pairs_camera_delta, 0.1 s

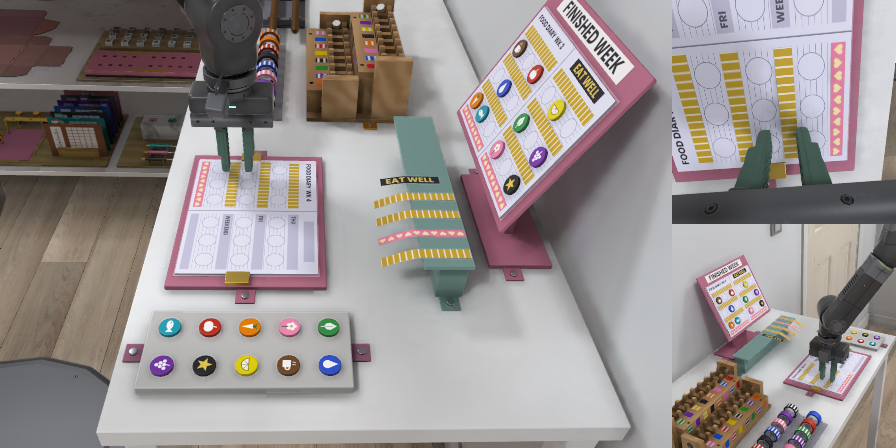R -146 -92 899, -4 75 66, -100 0 -6, 22. Camera 564, 5 -75 -66

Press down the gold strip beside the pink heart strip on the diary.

position x=+8 y=-4 z=+9 rotation rx=+0.1 ry=+0.5 rz=-0.5
